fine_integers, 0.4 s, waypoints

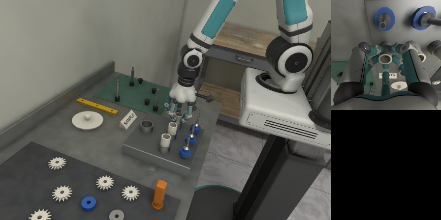R 367 85 102, 1 -2 -100, 85 52 -1, 29, tips 0 -24 147, 21 -7 146, 12 17 146, -13 18 147, -22 -8 147. Base. Camera 274 879 638, 15 -82 -54, -95 -27 15
36747,8503,10211,15290,27260,-266,2872,0,-2360,14652,2145,-715,14595,1249,1747,14595,-1313,1766,14723,-2220,-763,14663,0,0,0

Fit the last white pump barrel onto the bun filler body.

36761,8395,10074,15261,27201,-214,4739,0,-3153,14620,2967,-972,14564,1815,2470,14569,-1879,2535,14590,-3004,-948,14650,5,2,0
